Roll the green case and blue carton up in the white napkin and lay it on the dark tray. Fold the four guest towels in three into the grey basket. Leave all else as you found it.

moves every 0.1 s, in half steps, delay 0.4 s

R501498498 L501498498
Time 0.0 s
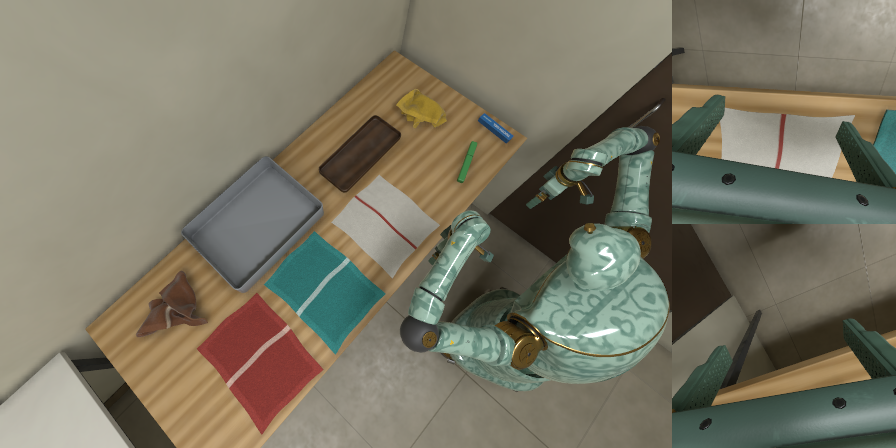C571 R664756358500600500420500440110e726725389 L579756311501600500421501439110e546715249

hold
B502502501
B505504503
B508506504
B510507505
B511509507
B513511508
B515512509
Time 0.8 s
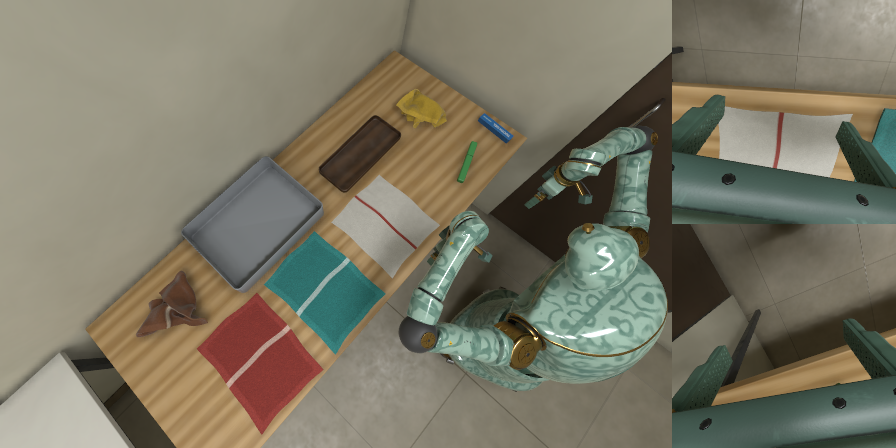C571 R662756358500600500421500439110e724724389 L577756310501600500421501439110e545715248

R500500500 L500500500 B517513509
B518514510
B519515511
B520516512
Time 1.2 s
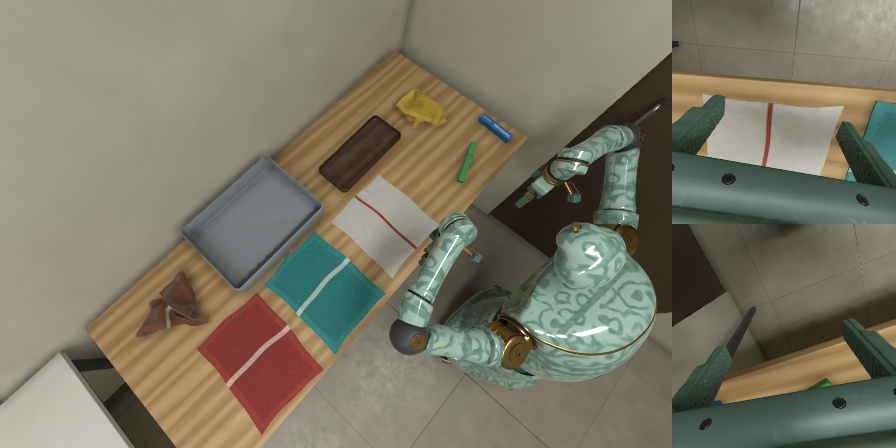C571 R653756359500600500422500438110e715725391 L570756310501600500422501437110e539715247

B521516512
B521517512
B521517512
B520516511
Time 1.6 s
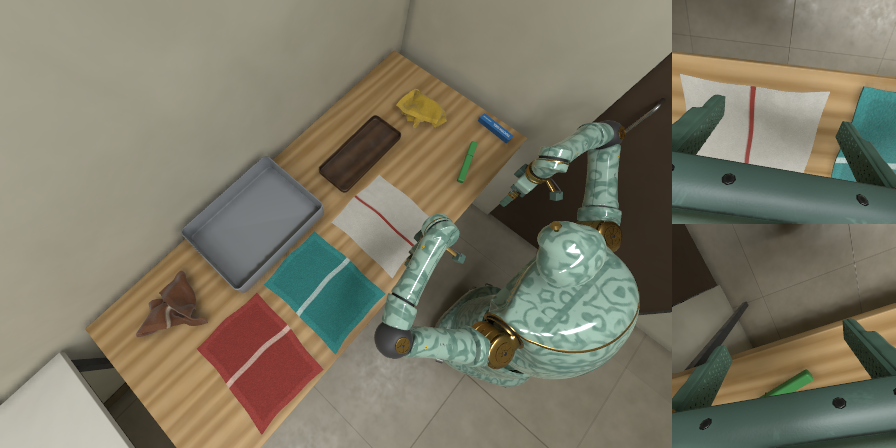C571 R640756361500600500424500435110e702725395 L558756309501600500424501435110e530715245

B520515511
B519515511
B518515510
B516513509
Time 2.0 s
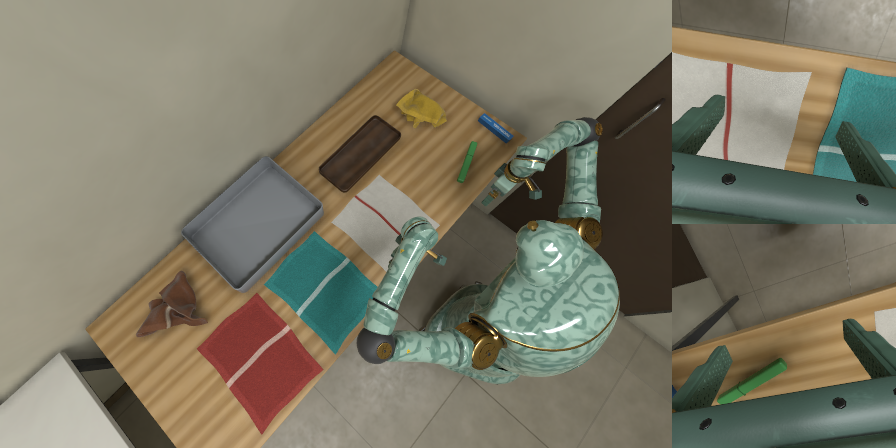C571 R625756362500600500426500433110e686725398 L545756307501600500427501432110e519715242

B515512509
B513510508
B511509506
B509507505
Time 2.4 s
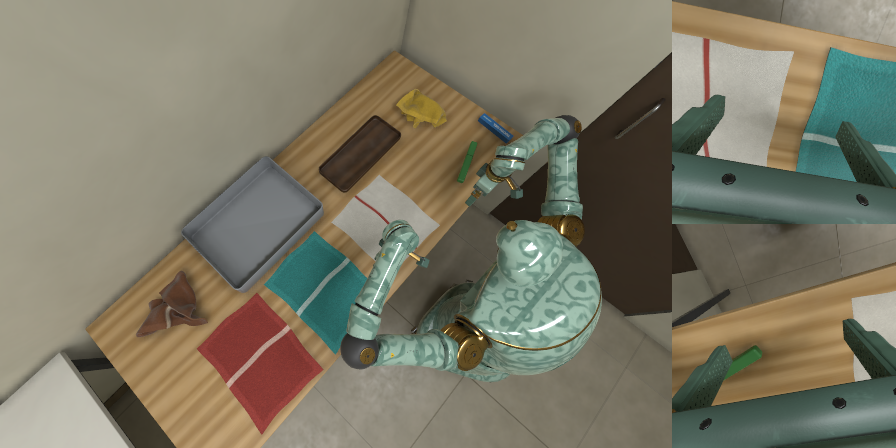C571 R612756362500600500428500430110e671725400 L533756304501600500429501430110e509715239

B507505504
B505503503
hold
hold
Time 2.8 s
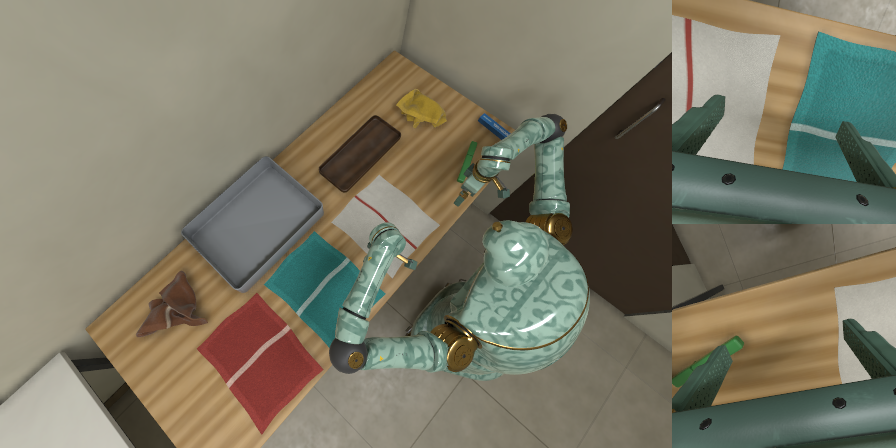C571 R603756362500600500430500429110e661725401 L526756303501600500430501428110e502715237

hold
R507504511500508500500
R511508523500518500493
R518514535500528500500
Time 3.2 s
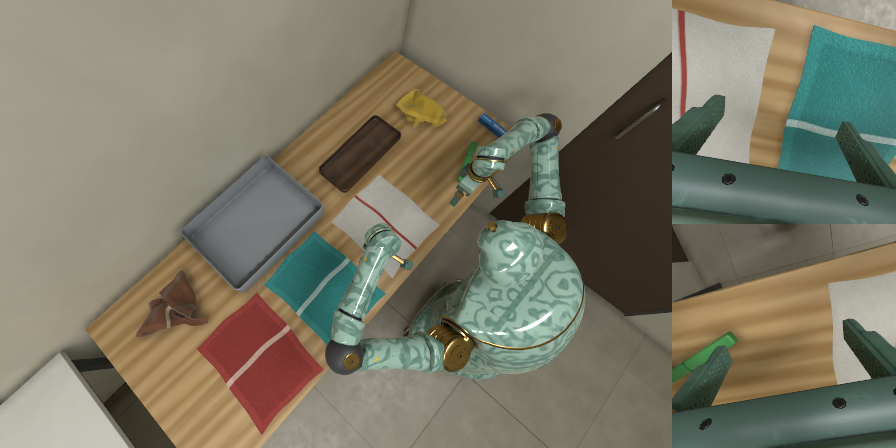C571 R600756362500600500430500428110e657725402 L523756302501600500431501428110e500715236

R522518543500532500496
R524520548500536500500
R524518550502536501496
R524518550503536499500
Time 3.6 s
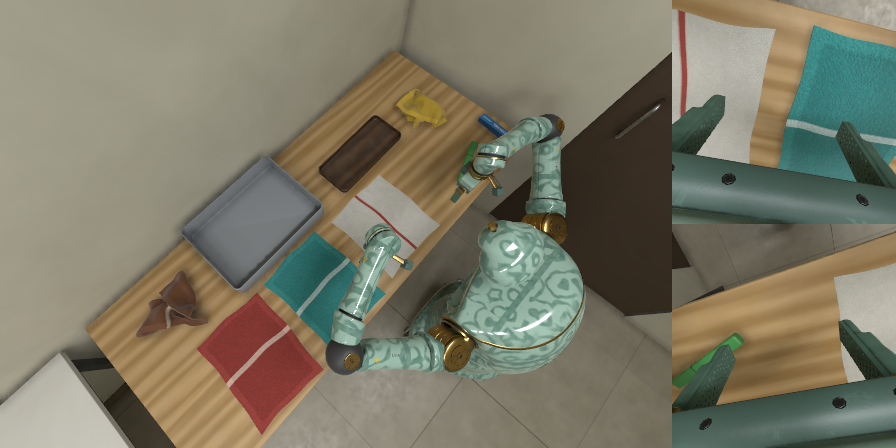C571 R602757365500600499424500435103e659726402 L524756302501600500431501428110e500715236

R522518547501536498495
R522518547500538500500
R524518550502538501496
R524518550502536501500
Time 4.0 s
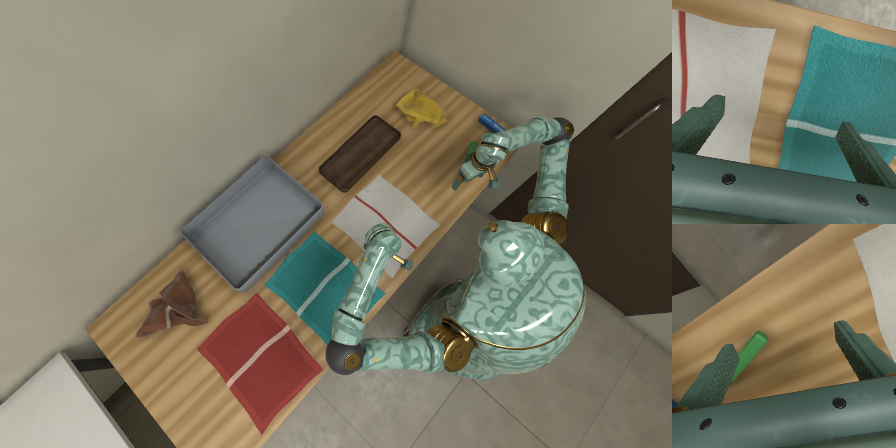C571 R607762376500600500410499456095e669730402 L524756302501600501431501428110e500715236

R522518547502536501495
R522518547500536500500
R524520548501536498496
R524518550503536499500
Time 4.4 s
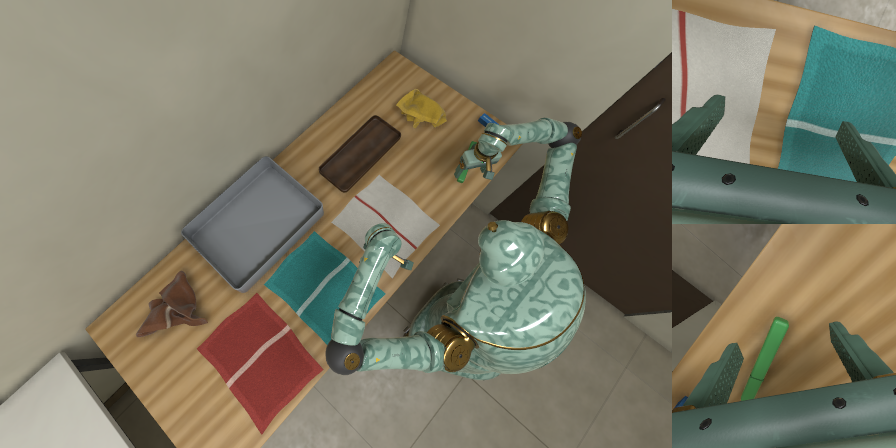C571 R612766386500600500402500482086e678734400 L524756302501600501431501428110e500715236

R522518547502536501495
R522518547502536501500
R522518547500536500500
R517514537500528500500
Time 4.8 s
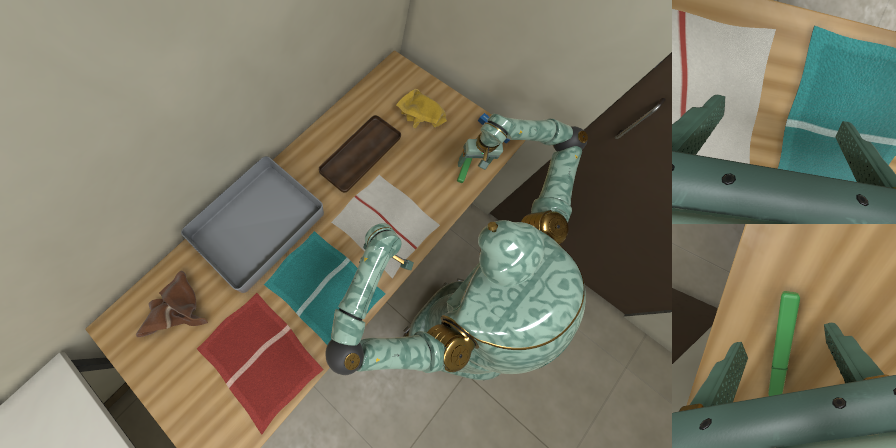C571 R616770396500600499400500509077e684738399 L524756302501600501431501428110e500715236

R513510525502520501500
R506504513
hold
hold
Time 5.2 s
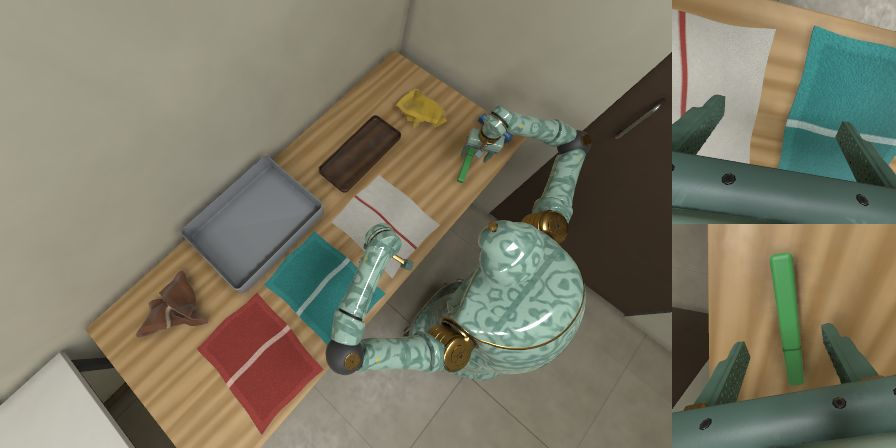C571 R621774407500600499406500534072e689740397 L524756302501600501431501428110e500715236

hold
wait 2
R501496498
hold
hold
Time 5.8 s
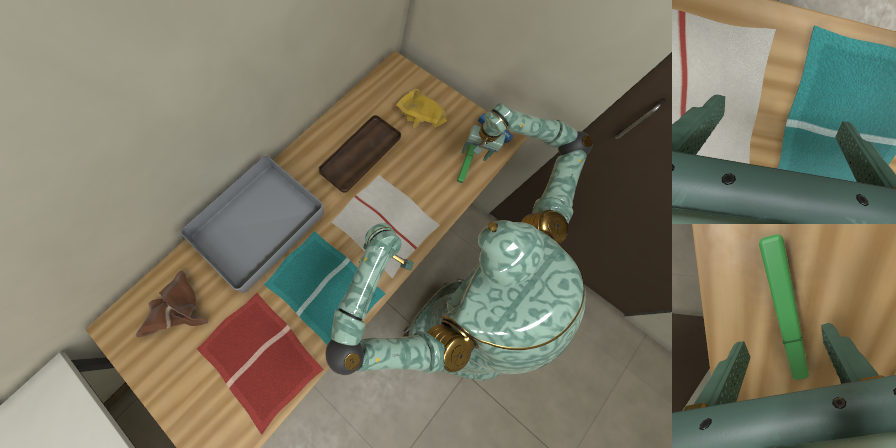C571 R622775409500600500408499540072e690741396 L524756302501600500431501428110e500715236

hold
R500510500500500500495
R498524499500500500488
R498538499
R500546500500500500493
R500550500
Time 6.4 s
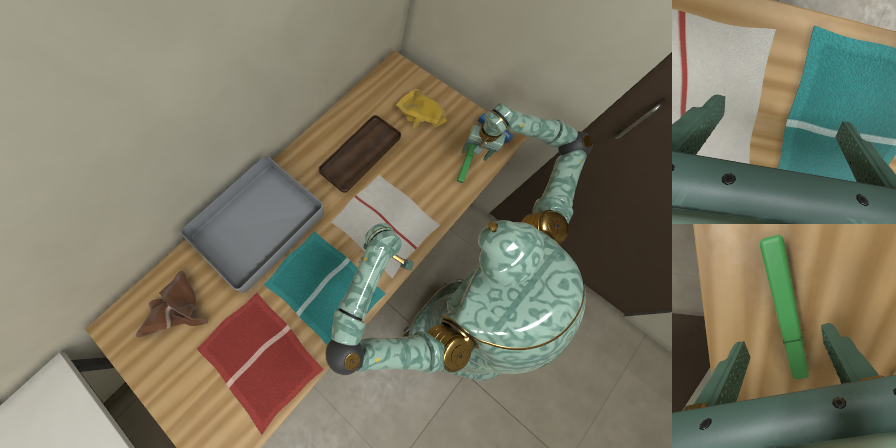C571 R622775409499600500408499540072e690741396 L524756302501600500431501428110e500715236

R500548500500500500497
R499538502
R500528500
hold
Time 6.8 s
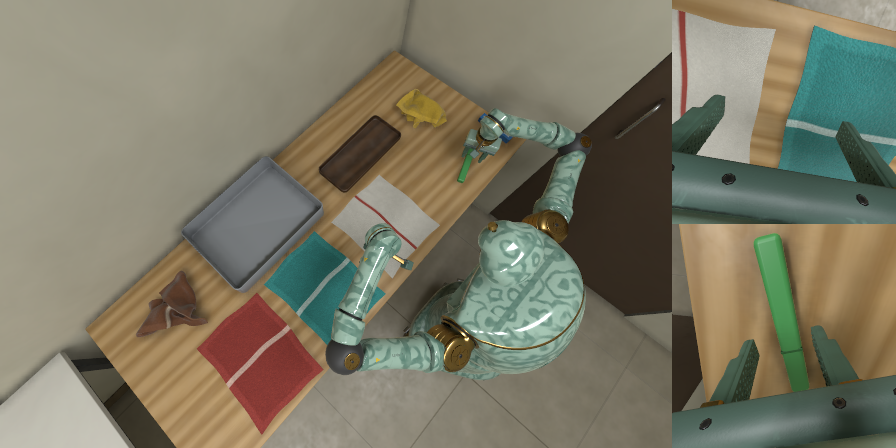C571 R621782409500600500408500540053e691743396 L524756302501600500431501428110e500715236

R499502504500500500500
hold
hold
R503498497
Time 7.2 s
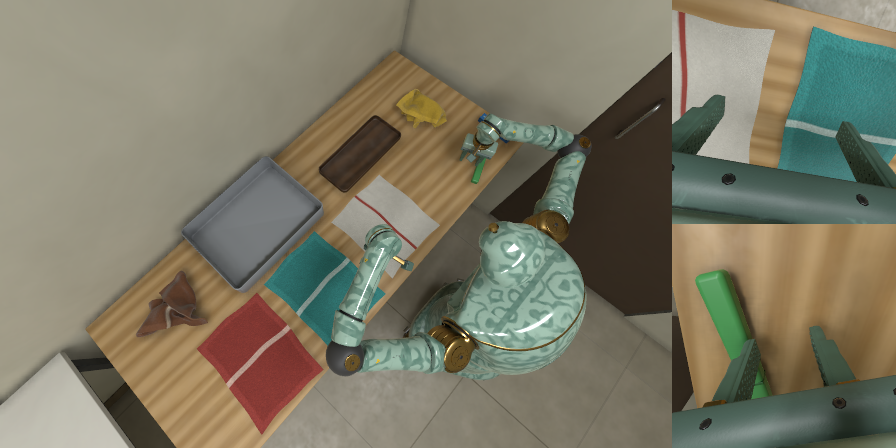C571 R621787409500600500408500540050e691745396 L524755302500600501431501428110e500715236

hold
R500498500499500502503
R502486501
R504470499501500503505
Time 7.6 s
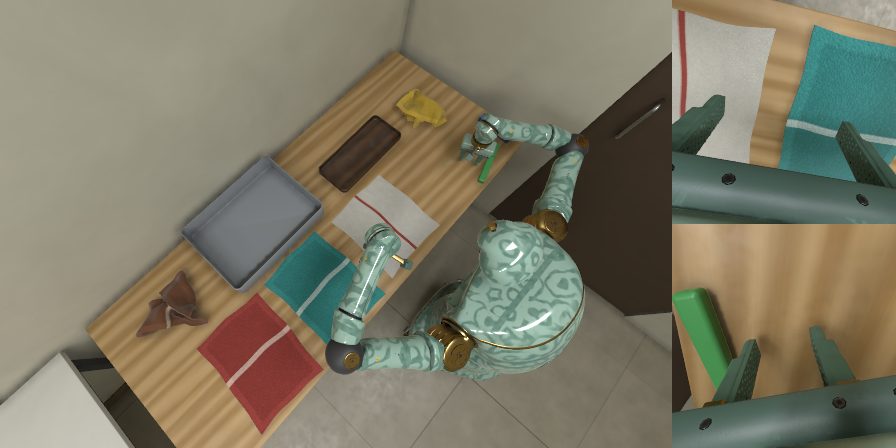C571 R621788410501600500408501540050e691745396 L523756302501600500431501428110e500715236

R509466499502502501500
R517476499500502500503
R530486499500504500500
R543494497500504500503
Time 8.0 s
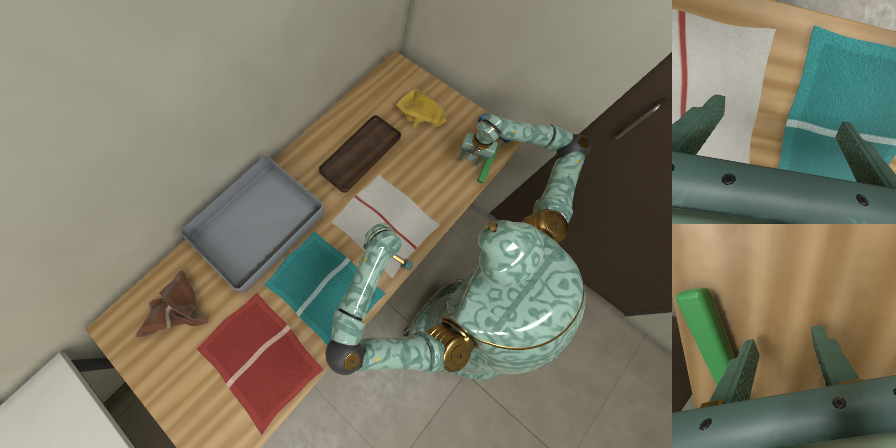C571 R621787410500600499408500540053e691745396 L524756302501600500431501428110e500715236

R556496497500504500500
R566498497500504500500
R564498496500504500500
R552498496
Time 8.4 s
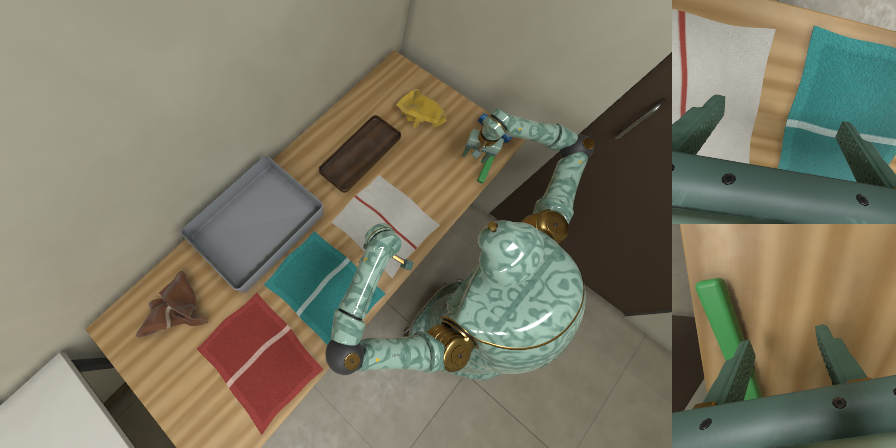C571 R625782410500600500409499541061e694744394 L523756302501600500431501428110e500715236

R530498497498502499500
hold
R503500499
hold
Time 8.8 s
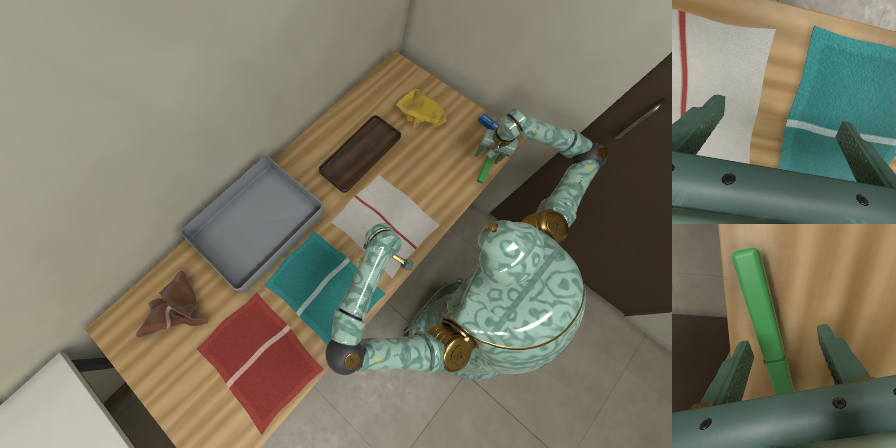C571 R637782409499600500410499544064e704746387 L524756302501600501431501428110e500715236

hold
R500500500
R500502500
R500508500
